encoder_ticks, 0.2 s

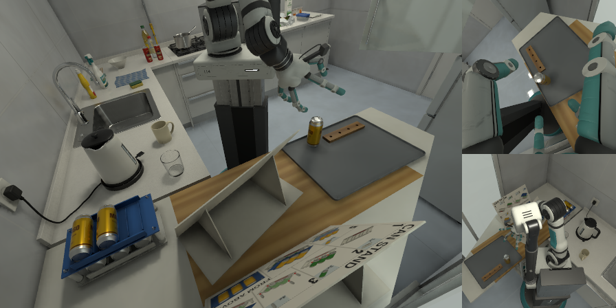R joints -34 13 134 55 52 44, 271 338 302, -40 51 -76, 46 -60 -65, 116, tips 0 -66 146, 111 -36 131, 39 53 147, -39 53 147, -113 -37 129. Torso joints 871. Camera 942 301 637, -69 -28 -67, -26 96 -13
1664,2201,3567,2674,2642,2545,116,0,-66,146,111,-36,131,39,53,147,-39,53,147,-113,-37,129,871

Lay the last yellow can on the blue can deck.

1581,2234,3563,2715,2636,2507,116,0,-66,146,113,-37,129,39,53,147,-38,54,147,-113,-37,129,871
